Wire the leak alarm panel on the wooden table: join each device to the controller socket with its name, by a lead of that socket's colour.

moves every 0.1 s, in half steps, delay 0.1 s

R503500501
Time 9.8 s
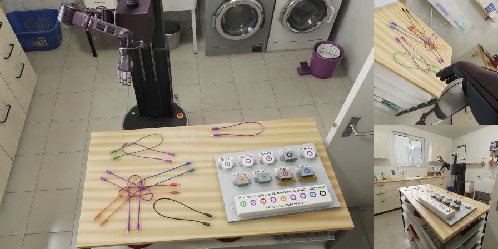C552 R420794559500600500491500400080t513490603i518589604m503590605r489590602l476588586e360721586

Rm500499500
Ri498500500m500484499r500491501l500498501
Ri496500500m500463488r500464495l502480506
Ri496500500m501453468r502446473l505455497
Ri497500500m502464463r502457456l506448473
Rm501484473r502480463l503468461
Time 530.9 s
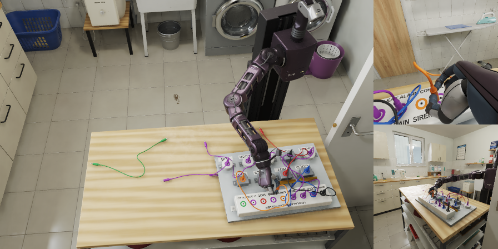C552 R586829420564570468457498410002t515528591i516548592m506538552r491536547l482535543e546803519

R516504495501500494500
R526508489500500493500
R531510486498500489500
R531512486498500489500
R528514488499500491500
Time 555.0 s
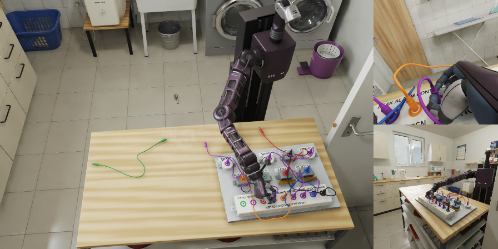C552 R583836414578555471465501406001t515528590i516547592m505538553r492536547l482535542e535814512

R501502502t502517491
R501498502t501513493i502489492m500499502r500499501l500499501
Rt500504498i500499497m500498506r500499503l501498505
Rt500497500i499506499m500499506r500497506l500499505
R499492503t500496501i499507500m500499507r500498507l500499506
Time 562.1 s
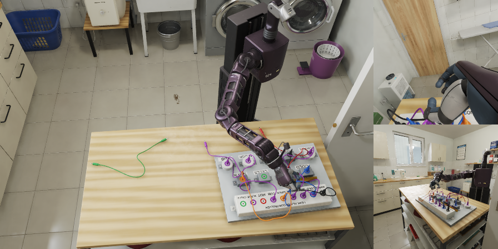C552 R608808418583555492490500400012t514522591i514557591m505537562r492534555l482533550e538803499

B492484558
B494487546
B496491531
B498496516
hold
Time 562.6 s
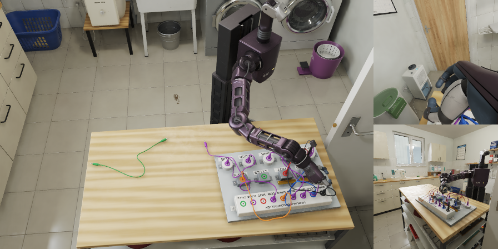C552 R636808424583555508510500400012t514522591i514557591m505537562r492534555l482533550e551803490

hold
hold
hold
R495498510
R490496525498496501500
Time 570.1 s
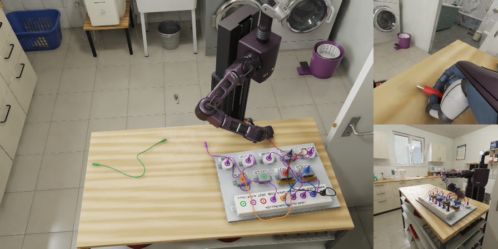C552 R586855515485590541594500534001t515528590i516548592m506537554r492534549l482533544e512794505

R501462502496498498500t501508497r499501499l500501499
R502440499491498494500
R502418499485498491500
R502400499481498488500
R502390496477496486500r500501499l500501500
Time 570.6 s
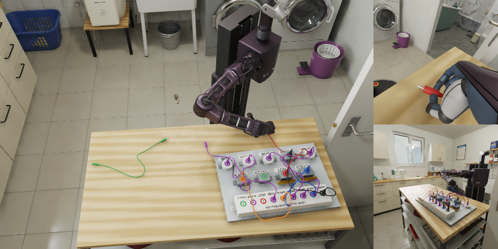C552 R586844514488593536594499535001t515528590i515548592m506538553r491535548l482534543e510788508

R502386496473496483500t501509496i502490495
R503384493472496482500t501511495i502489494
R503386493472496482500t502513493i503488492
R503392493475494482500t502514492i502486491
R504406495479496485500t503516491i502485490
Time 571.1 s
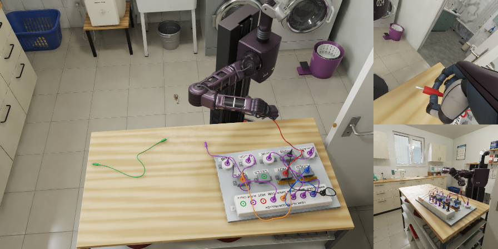C552 R586817512500599513592494539001t514529590i517547592m506538553r491536547l481535543e503778515

R502426496483496487500i503485490
R503448498488498491500
R502470499492498495500e502508496
hold
Rt503514492i503487491
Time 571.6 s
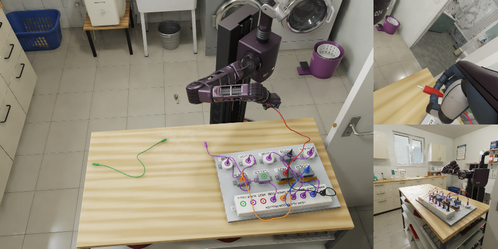C552 R587800511510600500590491543001t514529590i516547591m506538553r491536547l481535543e503778516

R503500501t502510496i502491495
Rt501507497i501493496
hold
hold
B496495500
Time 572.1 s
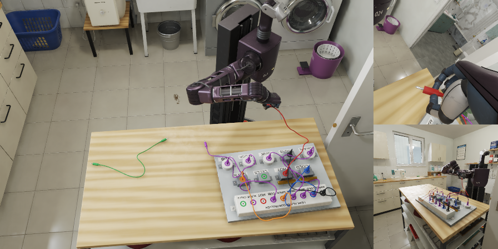C552 R587800511510600500590491543001t514528590i516547592m506538553r491536547l481535543e503779516

B487485500
B477473500
B469464500
B464458500
B462455500
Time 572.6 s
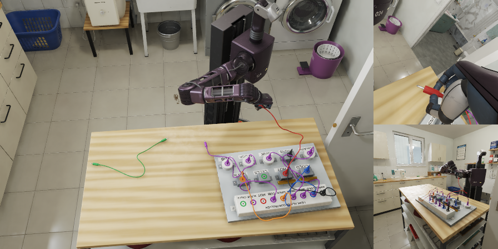C552 R574800510510600500590492543001t514528590i515547592m506538553r491536547l481535543e489778515

B463456500
B467462500
B474470500
B482479500
B492491500
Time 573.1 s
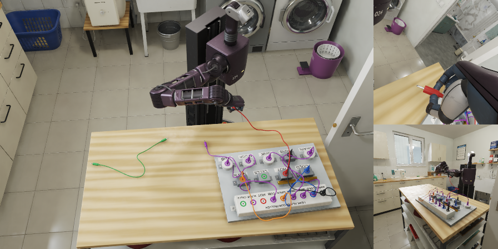C552 R544800507510599500590491543001t514528590i515547592m506538553r491536547l481535543e462779512

hold
hold
hold
hold
hold
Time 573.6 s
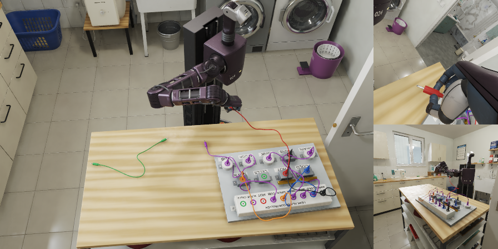C552 R543800507510600499590492543001t514528590i515547592m506538553r491536547l481535543e459779512

hold
hold
hold
hold
hold
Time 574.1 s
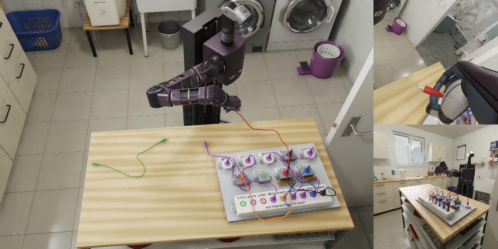C552 R542800507510600500590491543001t514528590i515547592m506538553r491536547l481535543e458779512

hold
R505500490496500498500
R509502476492500495500
R514504454488498491500
R520506434482498490500
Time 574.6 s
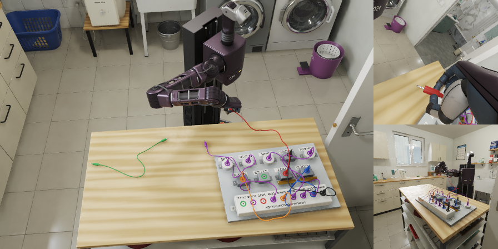C552 R543800504512599496590491543001t514528590i515547592m506538553r491536547l481535543e459779512

R527508413477498486500
R530510400472498482500t502509496
R531510394470498481500t502511495i502490495
R533510393468496482500t502512494i502489494
R536510394468496482500t503514493i503487492
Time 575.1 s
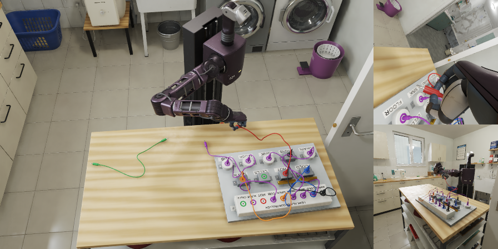C552 R550802480525594477587488548001t514529590i515547592m506538553r491536547l481535543e464784506

R537510393469496479500t503515492i503486491
R536512394469496479500t503516491i502484489
R535512392467496480500i504485490
R535512392468498482500
R535512392467498480500
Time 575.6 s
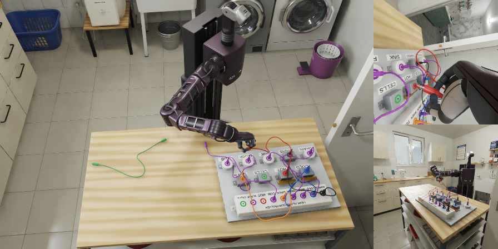C552 R559805453541580456583487554001t515529590i515547592m506538553r491536547l481535543e474793498

R536512394467496480500
R536514394467496480500
R534516399470496481500
R530522407470496481500
R523534427473498483500
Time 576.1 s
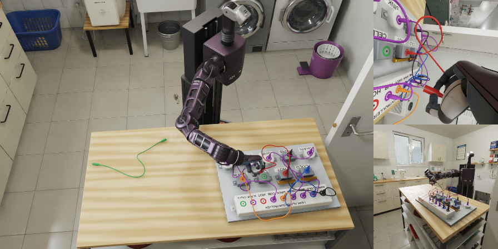C552 R567808426555558440579489561001t515529590i515547592m506538553r491536547l481535543e491802490

R517542447477498486500
R509552473483500492500e523526500
R504556491490500495500t502514492i503487491e507524503
R500552500493500497500t502509496i502491495
R501544502t501507497i501493496
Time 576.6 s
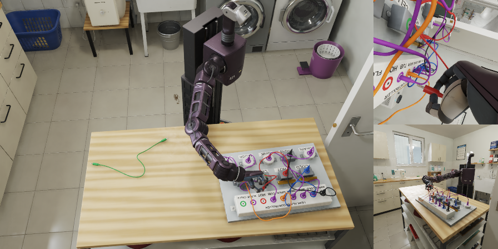C552 R570820416560544433577491563001t515529590i515547592m506538553r491536547l481535543e501809489

R501532502i501493496
R502520503
R500508504
hold
R499498503
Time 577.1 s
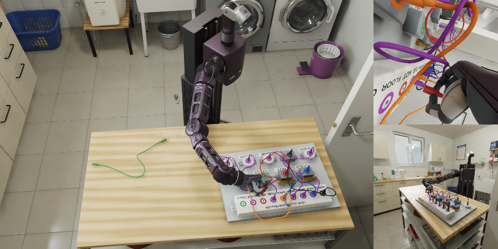C552 R570826416560543433577491564001t515528590i515547592m506538553r491536547l481535543e502812490

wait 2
R503500501
R507504496498500501500
R510510489497500502500
R511514484497500502500
R510516487497500502500
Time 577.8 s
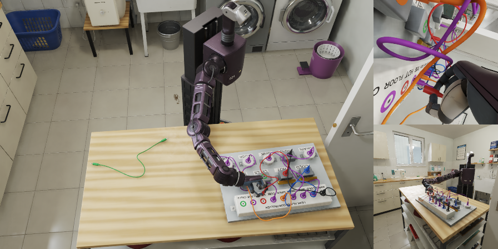C552 R571827414560543433577492564001t515528590i515547592m506538553r491536547l481535543e504812489

R508514490497500502500
R505508497
R503504501
R502502503
hold
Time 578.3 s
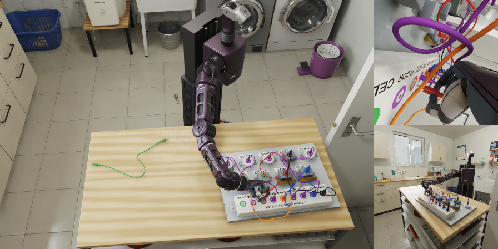C552 R573831412560542432577494564001t515528590i515547592m506538553r491536547l481535543e510811488

hold
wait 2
R498498504
R499496506
R499496506
hold
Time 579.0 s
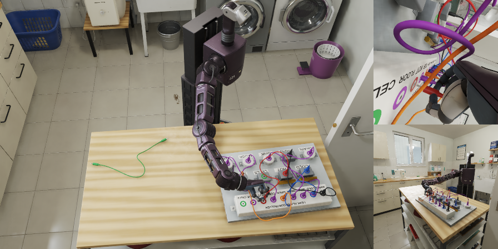C552 R573831412560542432577494564001t515528590i515547592m506538553r491536547l481535543e510812488

hold
hold
R501502502
R501504502
R501504502499500498500
R499504503
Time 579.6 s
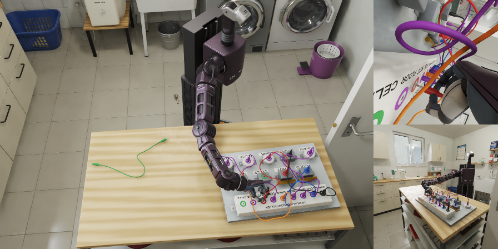C552 R573831412560542432577494564001t515528590i515547592m506538553r491536547l481535543e510812488

R499506503
R500506504
R500504504
hold
hold
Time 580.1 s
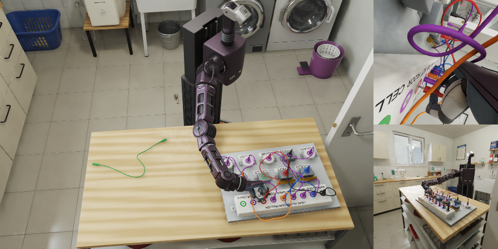C552 R573833412560542432577494564001t515529590i515548592m506538553r491536547l481535543e510813489

hold
R501502502
R503504501t501510496i502490495
R503506501t501511495i502489494
R501508502t502513493i503487492
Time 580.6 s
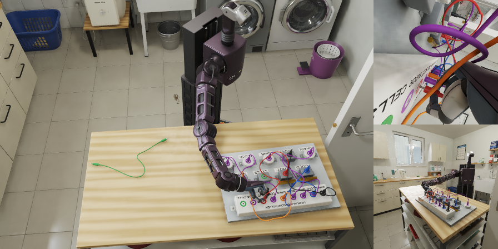C552 R573833412560542432577494564001t514529590i516548592m506538553r491536547l481535543e511813488

R501510502t502514493i502485491
R498510501t503515492i502484489
Rt503516491
R501506502
hold
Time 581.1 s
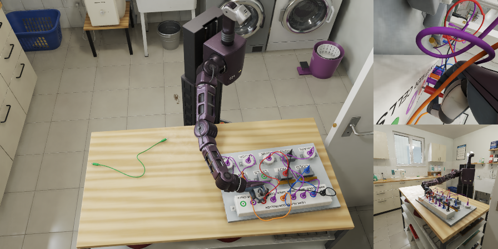C552 R573834411560541432577494564000t513530590i515548592m506538553r491536547l481535543e512813488

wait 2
R501502502t502508496i502491495
R501498502t501500500i500499500
Rt500498500i500502500
Rt499496500i499504500
R500492504t499496500
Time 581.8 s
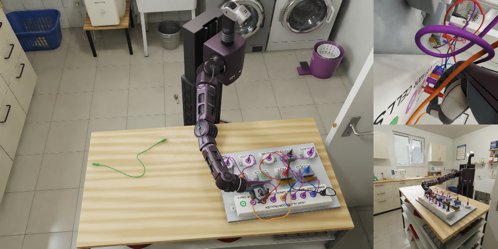C552 R573834411560542432577494564003t514528590i515549592m506538553r491536547l481535543e512813488

R500484507
R500478507t501500500i500503499m500499503r500500501l500499502
R499478506t501500500m500500505r500499503
R500484504m500500505r500497504l501498505
Rm500500505r500499505l500499502
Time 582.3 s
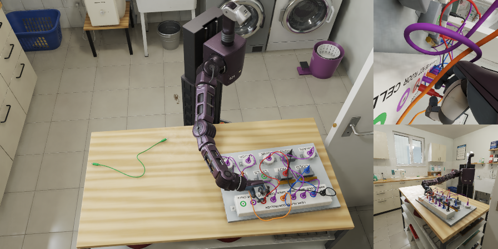C552 R573831412560542432577494564007t514525590i515554591m506537555r491535548l481535544e510812488

Rt501500501m500499504l501498503
Rm500499504r500500503l501499502
R499498503l501500503
Rt500504500i500496501r500500502
R501498502498500501500
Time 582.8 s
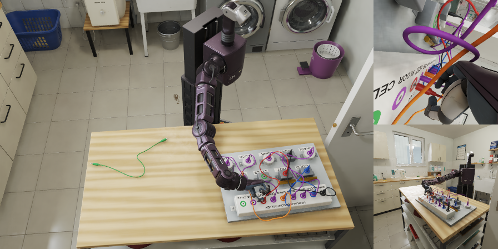C552 R573831412560542432577494564007t515525591i515554591m506536562r492534554l482533549e509812488

R503498501i500495500r500500501
Rt500502500i501495500
Ri501495500
Rt500502500i501495500
Rt500503500i500495500
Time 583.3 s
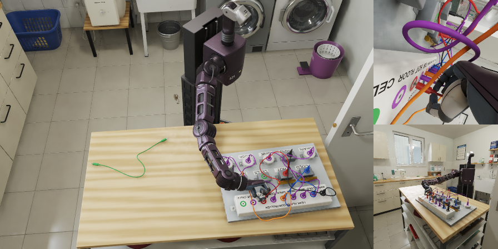C552 R573831411560542432577495564000t515529591i516547592m506536562r492534555l482533550e510812488

Rt500499499i500499499
Rt501507496i501492495m500500499r500500499l500500499
Rt502515491i503486490m500500497r500500497l500500498
Rt503519489i504483488
Rm500500497l501500498
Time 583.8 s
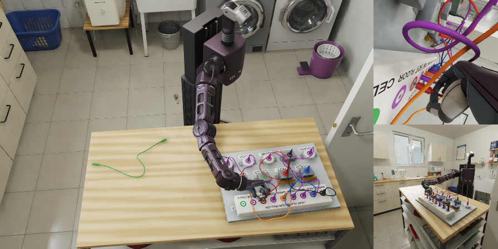C552 R573831411560542431577495564000t515531590i516544591m506536560r492534553l482533549e510812488

Rm500500497r500500498l501500498
R499500506r500500498
R499504506m500500497r500500498l500500498
R499508503
R501512502m500500497r500500498l500500498
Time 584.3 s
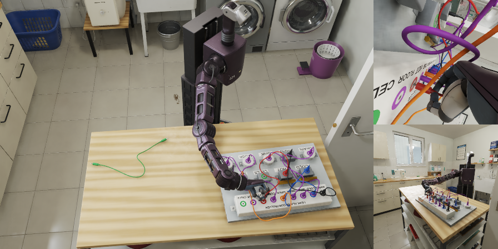C552 R573831412560541431577495564000t514531590i516544591m506536556r492534551l482533546e510812488

R501516502
R501518502
R500520500m500501499r500501498l500501499
hold
hold
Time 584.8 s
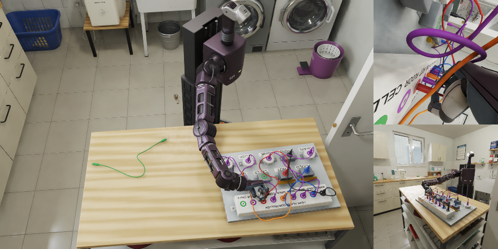C552 R573832412560541431577494564000t513532589i516544591m506537553r492534548l482534544e511813489

hold
R500504500t503515491i503486490r500501500
R500496500t502506497i501496496m500500504r500500503l500500502
R500494500t501495501i499508500m499498506r499501505l500499503
R499496503t501490502i498512500m499499507r500499506l500499506
R496494509t500489502i498512500m500500503
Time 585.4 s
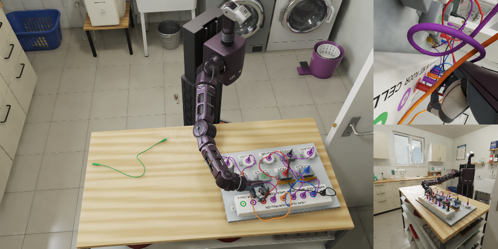C552 R573832411560542432577495564000t514530590i515548591m505536558r491535551l482534546e510813488

R491492515t500493500m500500502r500499503
R482488525t500498499i500502500m500501502
R473484533e436506514
R470476539r500500501e428500516
R472466538m500500501e434490515
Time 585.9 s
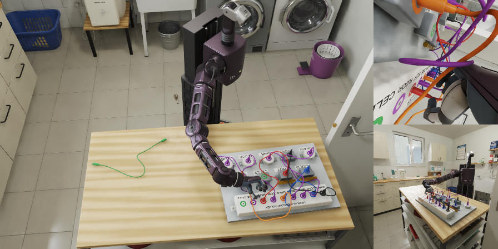C552 R569830416559542431577495564012t514522590i514557591m505537562r492534555l482533550e502814490

R478450532
R484436524
R490424518
R495420510i499500501
R497434507
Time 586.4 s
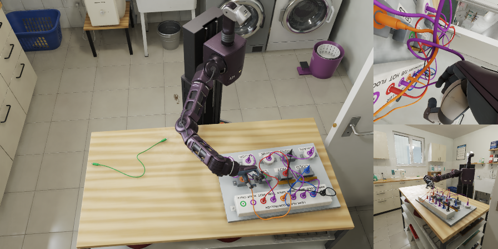C552 R565816422559542431577495564012t514522590i515557591m505537562r492534556l482533550e490810492

R499454506
R499472506
hold
hold
hold
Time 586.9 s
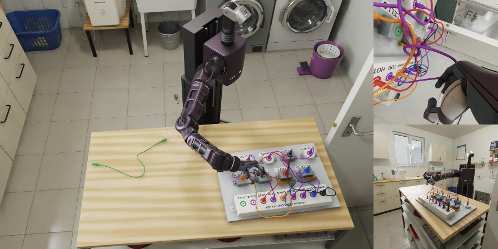C552 R565809422559542431577495564012t514522590i515556592m505537562r492534556l482533550e490806491

Ri499502500
hold
R497498507498498501500
R496500505496496505500
R494504501490492511500
R493508500484488517500i499502499
R492514498480486521500i499501499
R491516496478484525500
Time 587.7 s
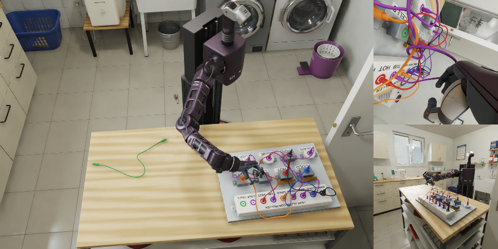C552 R564810421560542431574505567012t514522590i514558592m505537562r492534556l482533550e491805491

R488518491477484528500i500499500
R484514489477484528500
R480510486476484526500
R475504482478484525500
R470500478478484525500e515470493
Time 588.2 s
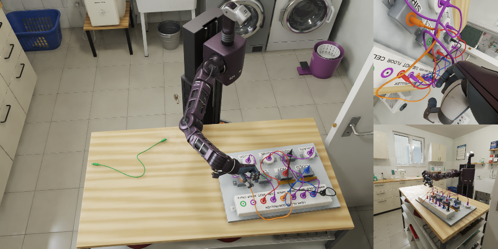C552 R560814419560541431560534573012t514522590i514557591m505537562r492534556l482533550e495803489

R466498476478486525500e510464494
R465496477480488521500e511464491
R470496481484490519500e510468494
R478496488488492515500
R486496492492496510500
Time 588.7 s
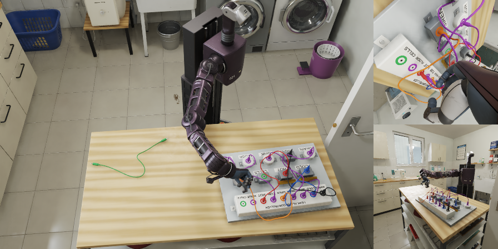C552 R552814413560541432542556571012t514522590i514557591m505537562r492534556l482533550e498795487

R493498497496498505500
hold
hold
hold
R500492504
R500486504
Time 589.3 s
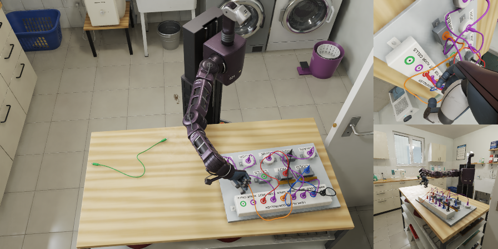C552 R550814411560542432538560570012t514522590i514557591m505537562r492534556l482533550e499793487

R500480504
R502478503e500482500
R501478502e502480499
R498482501e501482497
R499488503
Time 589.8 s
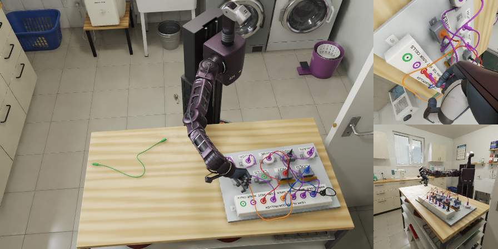C552 R550810411560542431538561570012t514522590i514557591m505537562r492534556l482533550e499790487

hold
hold
hold
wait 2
B494494500
B484483500
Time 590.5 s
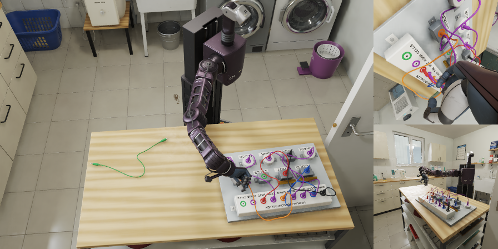C552 R550808411560542432538560570012t514522590i514557591m505537562r492534556l482533550e500789487

R493498504 B473472500
B466464500
B461460500
B462460501
B467465501
